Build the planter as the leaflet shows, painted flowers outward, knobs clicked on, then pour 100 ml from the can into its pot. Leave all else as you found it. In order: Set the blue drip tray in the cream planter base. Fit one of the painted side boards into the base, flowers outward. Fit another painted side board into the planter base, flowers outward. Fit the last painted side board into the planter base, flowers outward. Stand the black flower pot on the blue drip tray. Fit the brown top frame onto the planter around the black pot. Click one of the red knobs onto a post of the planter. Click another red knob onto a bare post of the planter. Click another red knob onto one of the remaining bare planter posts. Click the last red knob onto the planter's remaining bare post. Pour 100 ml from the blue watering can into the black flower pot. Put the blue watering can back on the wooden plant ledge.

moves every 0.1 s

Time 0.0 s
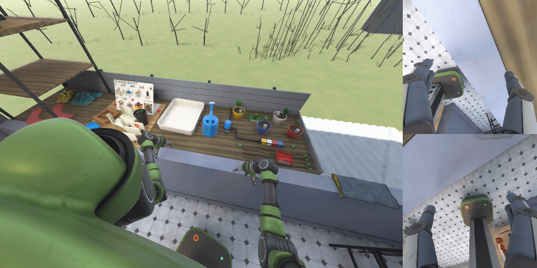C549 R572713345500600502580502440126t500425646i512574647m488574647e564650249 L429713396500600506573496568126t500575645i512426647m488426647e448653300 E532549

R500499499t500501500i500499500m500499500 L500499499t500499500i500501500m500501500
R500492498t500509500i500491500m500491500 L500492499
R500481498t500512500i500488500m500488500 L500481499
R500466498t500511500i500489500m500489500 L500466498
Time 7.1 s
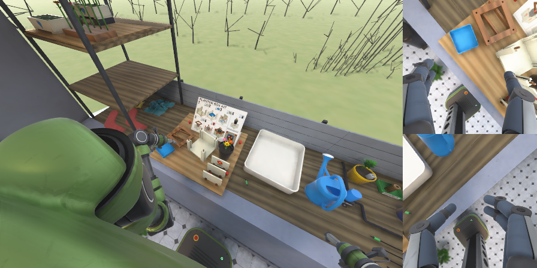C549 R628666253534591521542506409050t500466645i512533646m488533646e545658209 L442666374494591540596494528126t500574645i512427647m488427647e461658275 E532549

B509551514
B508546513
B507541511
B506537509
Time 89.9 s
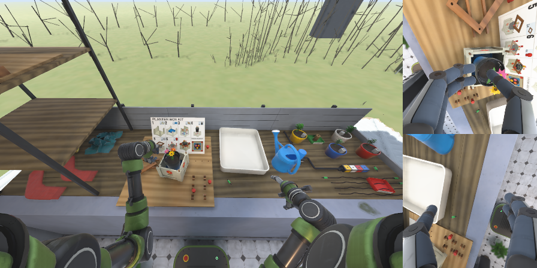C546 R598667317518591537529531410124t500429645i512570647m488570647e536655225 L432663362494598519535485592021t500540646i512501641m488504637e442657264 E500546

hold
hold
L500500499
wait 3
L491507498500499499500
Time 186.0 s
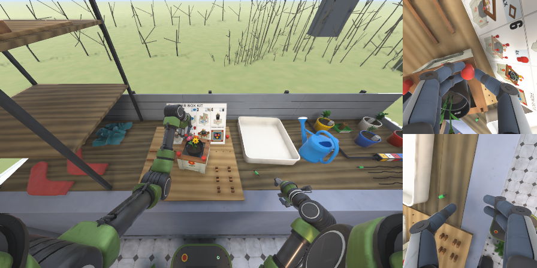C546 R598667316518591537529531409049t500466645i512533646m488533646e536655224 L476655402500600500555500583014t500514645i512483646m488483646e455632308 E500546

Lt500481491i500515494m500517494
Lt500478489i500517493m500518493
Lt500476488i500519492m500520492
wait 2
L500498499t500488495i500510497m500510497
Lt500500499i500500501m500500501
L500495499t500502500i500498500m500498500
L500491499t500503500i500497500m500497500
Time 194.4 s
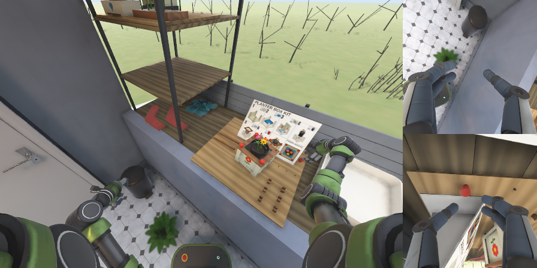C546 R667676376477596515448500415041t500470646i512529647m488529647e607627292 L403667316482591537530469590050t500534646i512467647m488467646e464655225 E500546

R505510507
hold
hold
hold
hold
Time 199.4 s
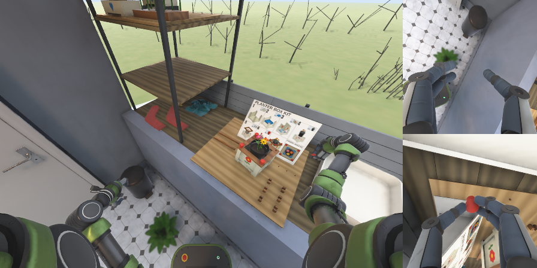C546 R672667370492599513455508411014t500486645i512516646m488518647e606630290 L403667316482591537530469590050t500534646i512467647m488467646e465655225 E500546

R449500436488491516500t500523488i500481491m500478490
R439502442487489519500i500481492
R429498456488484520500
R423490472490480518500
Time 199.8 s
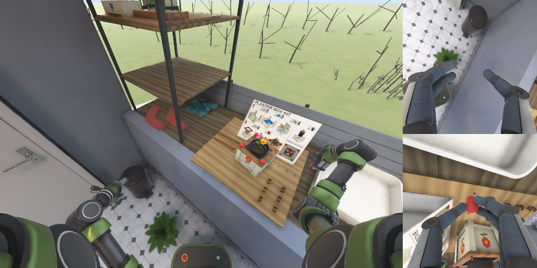C546 R656667352475597499465490407013t500486644i512516646m488518646e601638283 L403667316482591537530469590050t500534646i512467647m488467646e465655225 E500546

R423481495496476514500
R426472517501474509500
R433467537506474504500
R440463551509475501500
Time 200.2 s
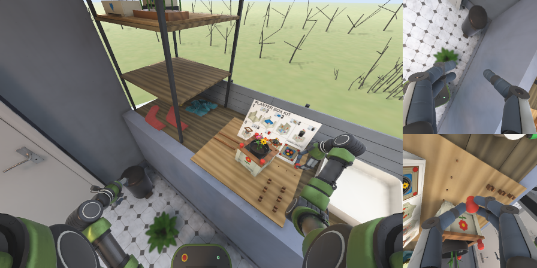C546 R633660353467594489491485401013t500486644i512515646m488518646e595640285 L403667316482591537530469590050t500534646i512467647m488467646e465655225 E500546

R446464556511476498500
R452467555512478497500t500521490i500483493m500480492
R462477546510482497500t500516493i500487495m500484494
R472488534508487498500t500517493i500486495m500483494
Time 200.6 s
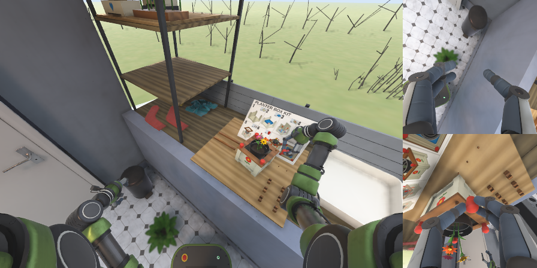C546 R619651368471595492513495401013t500486644i512516646m488518646e592636294 L403667316482591537530469590050t500534646i512467647m488467646e465655225 E500546

R483496520t500516493i500487495m500484494
hold
hold
hold
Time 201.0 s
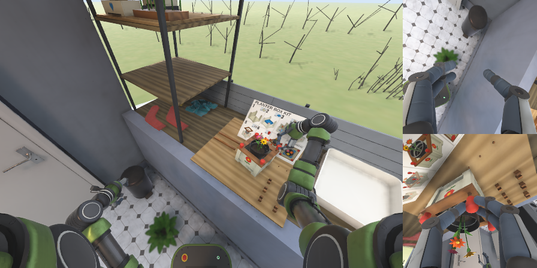C546 R614649376473596494521500402014t500486645i512516646m488518646e591634297 L403667316482591537530469590050t500534646i512467647m488467646e465655225 E500546

hold
R498501500499500498500
R498502501498499496500
R498504501497499495500
R498505501
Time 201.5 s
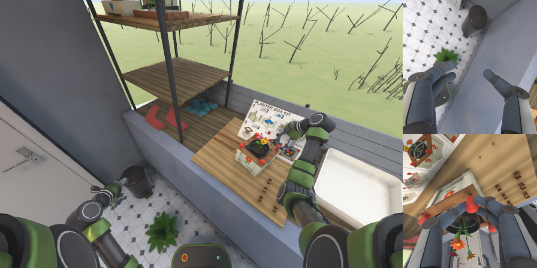C546 R614650376475597493522498402014t500486645i512516646m488518646e590634298 L403667316482591537530469590050t500534646i512467647m488467646e465655225 E500546

R498508500
R499509499
hold
hold
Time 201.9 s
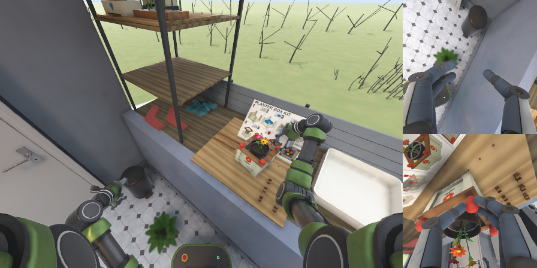C546 R614653376477597491522496403014t500486645i512516646m488518646e589635297 L403667316482591537530469590050t500534646i512467647m488467646e465655225 E500546

hold
hold
hold
R499501499t500508497i500493498m500491497
R499502499t500499500i500499500m500499500
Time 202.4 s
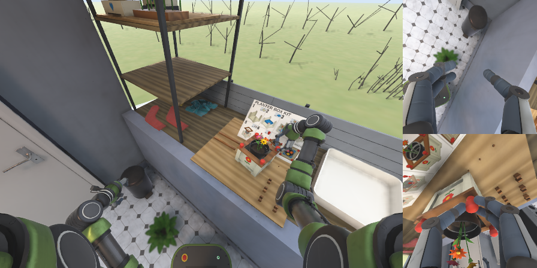C546 R614653376477597491522496403014t500485645i512516646m488518646e589635297 L403667316482591537530469590050t500534646i512467647m488467646e465655225 E500546

Rt500499500i500502500m500502500
R499499499t500498500i500503500m500503500
R499492499500500499500t500497500i500504500m500504500
R499486499501500497500t500494500i500505500m500505500
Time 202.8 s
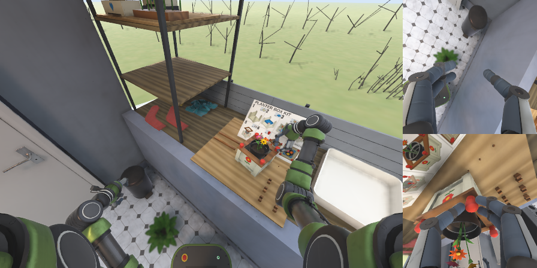C546 R614653376477597491522496403021t500482645i512519646m488521647e589635297 L403667316482591537530469590050t500534646i512467647m488467646e465655225 E500546

R498485499503500493500t500494500
R497488498504500490500m500501500
R497492497505500488500
R497494497505500487500
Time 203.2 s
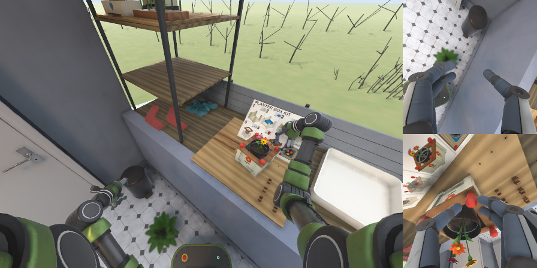C546 R614650376486599495522498402029t500477645i512522646m488524647e587636297 L403667316482591537530469590050t500534646i512467647m488467646e465655225 E500546

R497496498505499487500
R497497498504499488500
hold
R498498499502500495500
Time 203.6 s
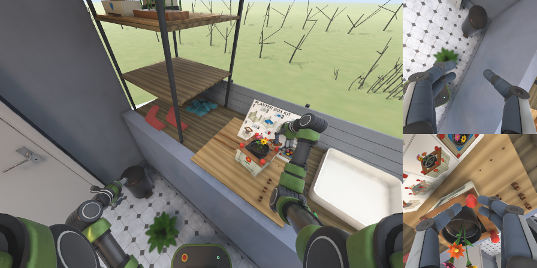C546 R613649376499600499522500403029t500476645i512522646m488523647e584639295 L403667316482591537530469590050t500534646i512467647m488467646e465655225 E500546

hold
hold
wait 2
R500499499t500504500i500495500m500495500
hold
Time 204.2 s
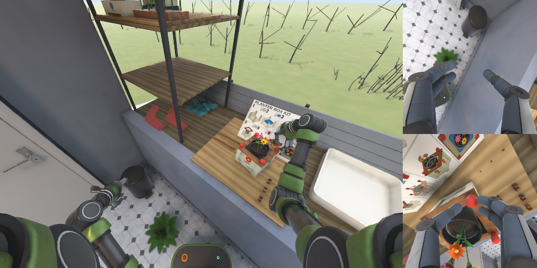C546 R613649376500600500522500402026t500478645i512521646m488521647e583640294 L403667316482591537530469590050t500534646i512467647m488467646e465655225 E500546

Rt500504500m500495500
Rt500504500i500495500m500495500
Rt500504500i500495500m500495500
Rt500504500m500495500
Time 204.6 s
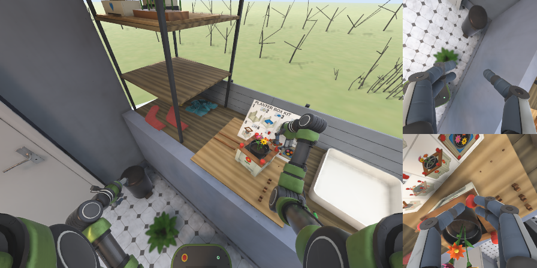C546 R613649376500600500522500402015t500483645i512515646m488516647e583640294 L403667316482591537530469590050t500534646i512467647m488467646e465655225 E500546

Rt500504500i500495500m500494500
Rt500504500i500495500m500495500
Rt500504500i500495500m500494500
Rt500504500i500495500m500494500
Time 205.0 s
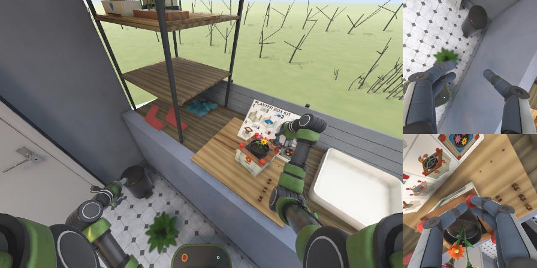C546 R613649376500600500522500402005t500487645i512510647m488510647e583640294 L403667316482591537530469590050t500534646i512467647m488467646e465655225 E500546

Rt500504500i500495500m500494500
Rt500504500i500495500
Rt500504500i500496500
Rt500504501
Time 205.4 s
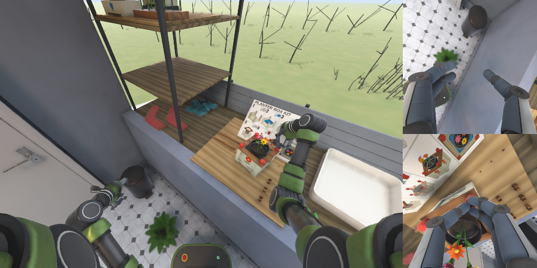C546 R613649376500600500522500402000t500492645i512505647m488505647e583640294 L403667316482591537530469590050t500534646i512467647m488467646e465655225 E500546

Rt500502499i500498499m500497499
Rt500510495i500491496m500491496
Rt500516491i500486493m500486493
Rt500520488i500483491m500484491
Rt500512494i500490495m500490495
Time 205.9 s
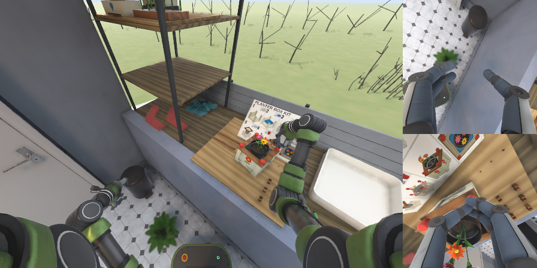C546 R613649376500600500522500402000t500497643i512501645m488501645e583640294 L403667316482591537530469590050t500534646i512467647m488467646e465655225 E500546

Rt500505498i500495498m500495498
R500500498t500498501i500501500m500501500
R500502498i500501500m500501500
R500504498t500499500i500501500
R499505499
R499507499
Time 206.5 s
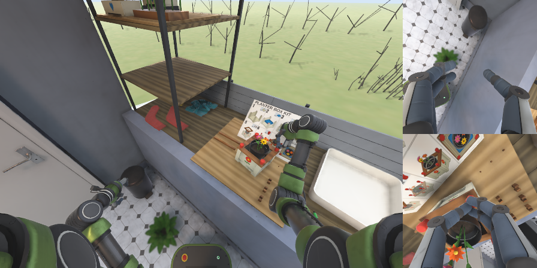C546 R614650376500600500522500402000t500495644i512503646m488502645e583640294 L403667316482591537530469590050t500534646i512467647m488467646e465655225 E500546

R499509499
R499511499i500499500m500501501
R500512499t500503499i500497499m500498501
R500513499
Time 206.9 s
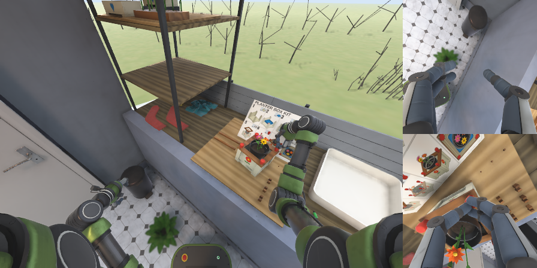C546 R614651377500600501522501402000t500494644i512503646m488501644e583640294 L403667317482591537530469590050t500534646i512467647m488467646e465655226 E500546

Rm500497501
Rt500504499i500497499
hold
hold
R500507500t500502500i500500499m500499501
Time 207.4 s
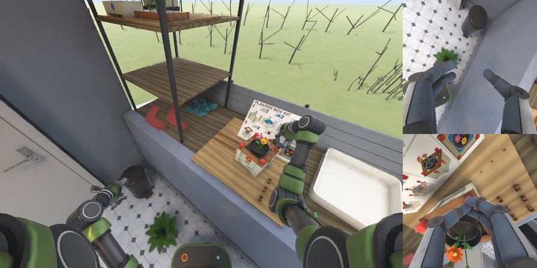C546 R614651377500600502522501402000t500494644i512501646m488501644e583640295 L403667317483591537530469590050t500534646i512467647m488467646e466655226 E500546

R500501500t500494501i500509501m500509502
R500498500t500485501i500518501m500516502
R499495500t500483501i500519501m500522502
Ri500515501m500523503
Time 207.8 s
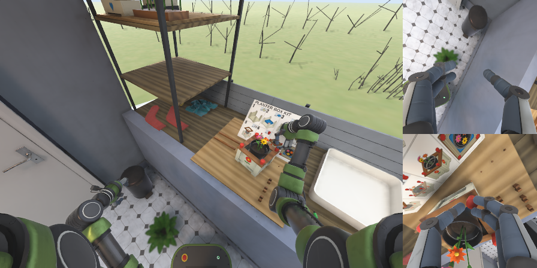C546 R614650376500600500522500402012t500482645i512515646m488509644e583640294 L403667316482591537530469590050t500534646i512467647m488467646e465655225 E500546

R499495497i500508500m500521502
R499497497500500500500t500497500m500507501
R499501498m500501500
R499506499m500497500
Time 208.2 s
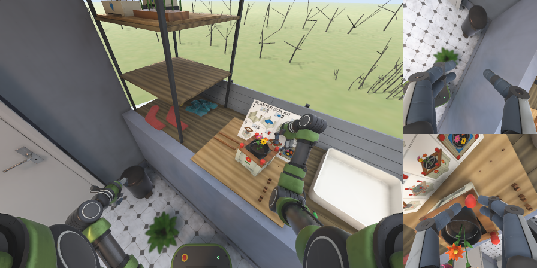C546 R614650376500600500522500402031t500476645i512522646m488525647e583640294 L403667316482591537530469590050t500534646i512467647m488467646e465655225 E500546

R499511500
R500512500m500498500
R500512499
R500509498
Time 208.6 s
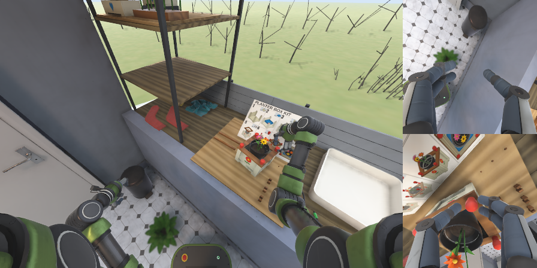C546 R614653376500600500522500402030t500476645i512523646m488523646e582641293 L403667316482591537530469590050t500534646i512467647m488467646e465655225 E500546

R499507498
hold
hold
hold
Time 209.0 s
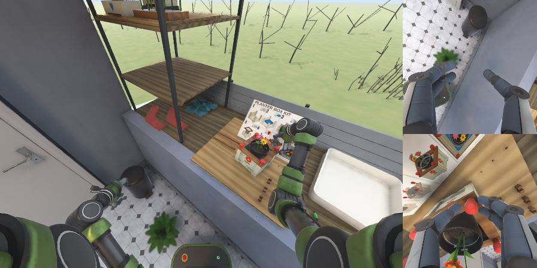C546 R613655376500600500522500402030t500476645i512523646m488523646e582641292 L403667316482591537530469590050t500534646i512467647m488467646e465655225 E500546

hold
Rt500504500i500496500m500496500
Rt500505500m500495500
Ri500495500
Rt500505500i500495500m500495500
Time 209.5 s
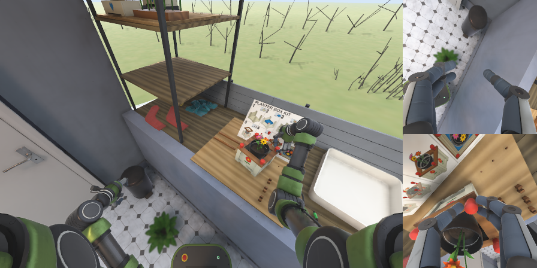C546 R613655376500600500522500402021t500480645i512519646m488519647e582641292 L403667316482591537530469590050t500534646i512467647m488467646e465655225 E500546

Rt500505500i500495500m500495500
Rt500505500i500495500m500499500
Rt500499500i500495500m500501500
Rt500505498i500496499m500494498
Rt500515493i500490495m500486495
Rt500519491i500487494m500483494
Rt500518492
Ri500488495
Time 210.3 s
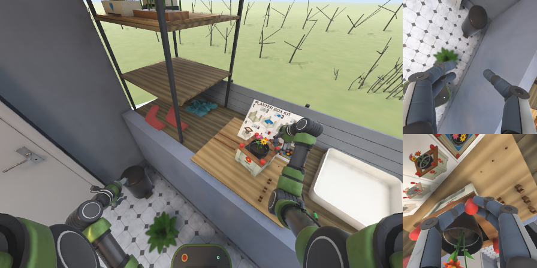C546 R613655376500600500522500402014t500484644i512514646m488517647e582641292 L403667316482591537530469590050t500534646i512467647m488467646e465655225 E500546

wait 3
R499497499
hold
hold
Rt500513495i500491497m500488496
R499498499t500504499i500497499m500496499
R499495499t500499500i500501500m500501500
R499490499t500498500i500502500m500502500
R499483499t500497500i500503500m500503500
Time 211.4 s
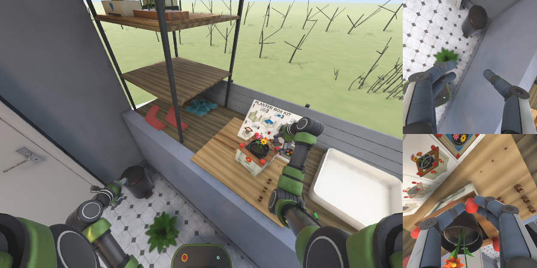C546 R613654376500600500522500402018t500482645i512516646m488519647e582641293 L403667316482591537530469590050t500534646i512467647m488467646e465655225 E500546

R499478499t500496500i500504500m500504500
R499477499t500494500i500508500m500505500
R499479499t500495500
R500485499t500496500
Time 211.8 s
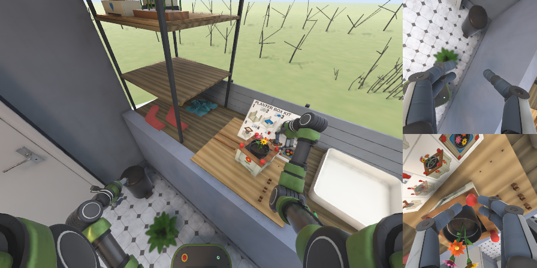C546 R613647376500600500522500402030t500476645i512523646m488524647e583639295 L403667316482591537530469590050t500534646i512467647m488467646e465655225 E500546

hold
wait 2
R499498499
hold
hold
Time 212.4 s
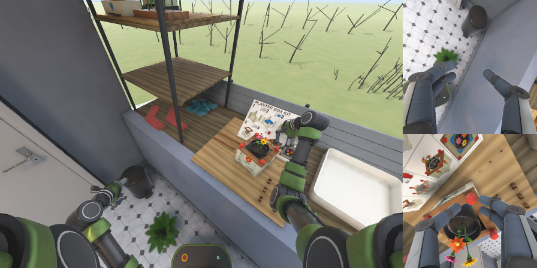C546 R614646376500600500522500402032t500475645i512524646m488524647e584638296 L403667316482591537530469590050t500534646i512467647m488467646e465655225 E500546

B500497494
B501493482
B501487468
B502482456
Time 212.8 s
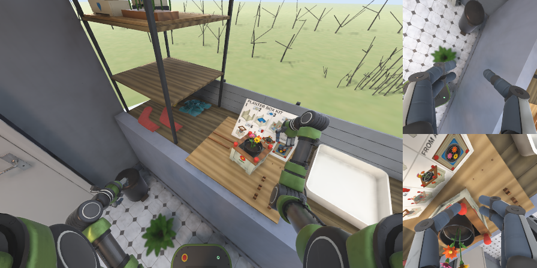C546 R614645376500600500522500402032t500475645i512524646m488524647e583638297 L404667316483591537530469590050t500534646i512467647m488467646e466655224 E500546

B502477446
B502474436
B501471428
B501469422
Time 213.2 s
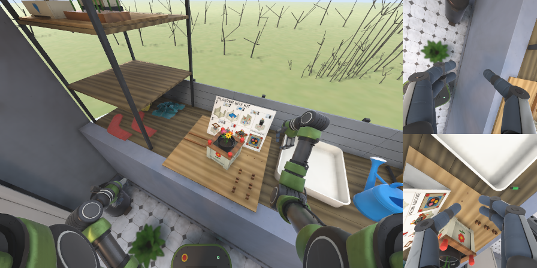C546 R614646376500600500522500402032t500475645i512524646m488524647e580638297 L403667316482591537530470590050t500534646i512467647m488467646e464655223 E500546

B501467419
B501467419
B501468420
B501470424
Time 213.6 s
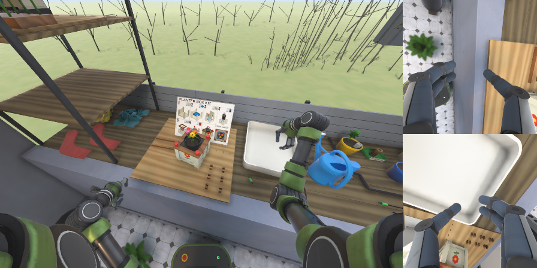C546 R613646376500600500522500402032t500475645i512524646m488524647e580638297 L403667316482591537530470591050t500534646i512467647m488467646e463655223 E500546

B502472429
B502475438
B502479448
B501483459
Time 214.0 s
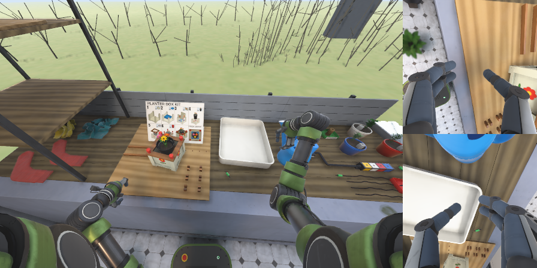C546 R613646376500600500522500402032t500475645i512524646m488524647e581638297 L403667316482591537530470591050t500534646i512467647m488467646e463655224 E500546

B501488471
B500494485
hold
hold
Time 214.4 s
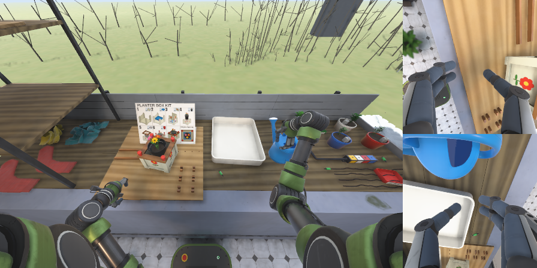C546 R613646376500600500522500402032t500475645i512524646m488524647e582638296 L402667316482591537530470591050t500534646i512467647m488467646e464655225 E500546

hold
hold
hold
hold
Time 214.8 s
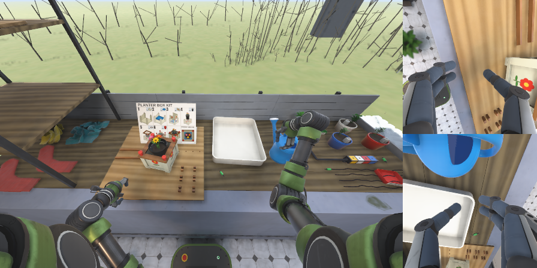C546 R614646376500600500522500402032t500475645i512524646m488524647e584638296 L403667316482591537530469590050t500534646i512467647m488467646e465655225 E500546

hold
hold
hold
R498503500502500493500t500494500i500505500m500505499
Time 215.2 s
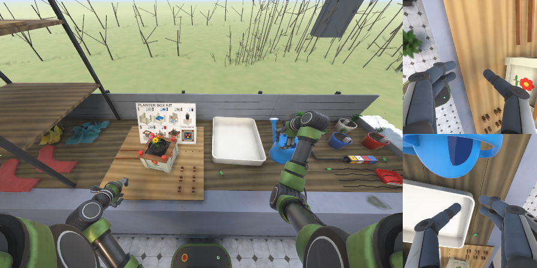C546 R614646376500600500522500402032t500475645i512524646m488524647e584638296 L403667316482591537530469590050t500534646i512467647m488467646e465655225 E500546

R499509502505499485500t500486500i500514500m500514499
R499517504508498473500t500478501i500522501m500522500
R499524505511498463500t500474500i500526500m500527500
R499528507513498455500t500473500i500528500m500527500
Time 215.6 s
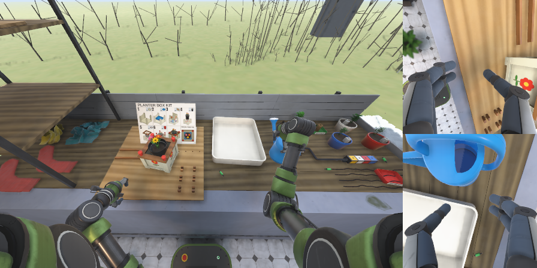C546 R614651378527596508524502403079t500451646i512547647m488548647e577644291 L403667316482591537530469590050t500534646i512467647m488467646e465655225 E500546

R499531507514498450500t500472499i500528499m500528499
R500532508514498447500t500480501i500521500m500521500
R501533508514498446500t500489500i500514499
R501532507513498448500t500494500m500506500
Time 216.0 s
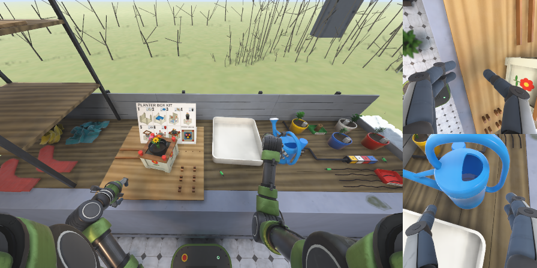C546 R616660381567571519525502403126t500427646i512572647m488572647e564653276 L403667316482591537530469590050t500534646i512467647m488467646e465655225 E500546

R500530507512498452500
R499525506509497461500
R498519506507497471500
R497512504504497482500
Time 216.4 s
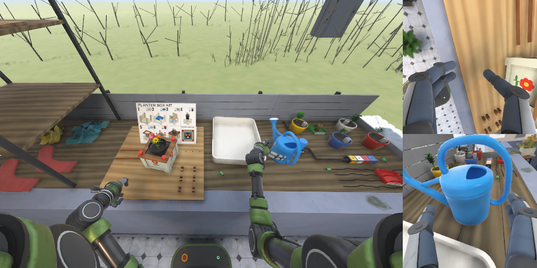C546 R617668383592530527528500404126t500424646i512574646m488574647e559657266 L403667316482591537530469590050t500534646i512467647m488467646e465655225 E500546

hold
R499501500501499496500
hold
hold
hold
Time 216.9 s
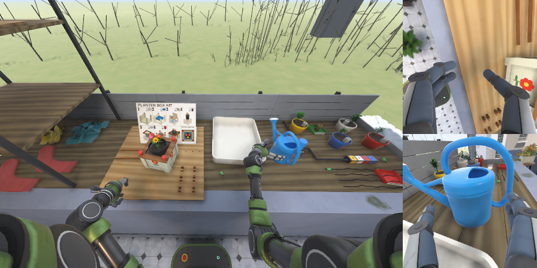C546 R617668384593524528529500404126t500424646i512574646m488574647e559657266 L403667316482591537530469590050t500534646i512467647m488467646e465655225 E500546

hold
hold
R501500499
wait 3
Rt500491495i500507497m500507497
Ri500509496m500509496
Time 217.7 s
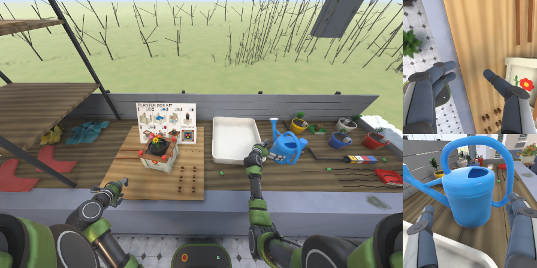C546 R617669384593524528529500404126t500421644i512577645m488577646e559657266 L403667316482591537530469590050t500534646i512467647m488467646e465655225 E500546

Rm500508496
hold
hold
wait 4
R509501502
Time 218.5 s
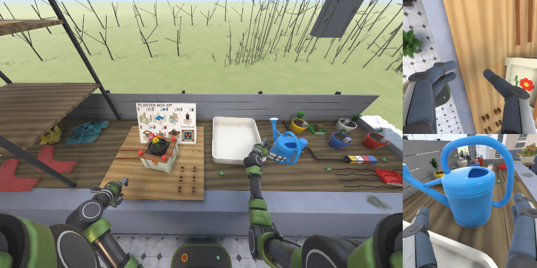C546 R617669384593524528529500404126t500415641i512583643m488583643e559657266 L403667316482591537530469590050t500534646i512467647m488467646e465655225 E500546

R519504505
R529506508500499500500
R534508509
R535509510
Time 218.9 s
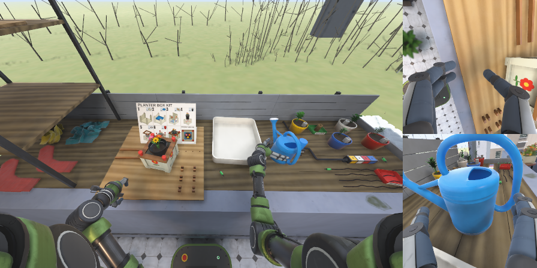C546 R624670386593524529530500404126t500415641i512583643m488583643e561656269 L403667316482591537530469590050t500534646i512467647m488467646e465655225 E500546

R535508510
R532507509
R527506507
R522505506
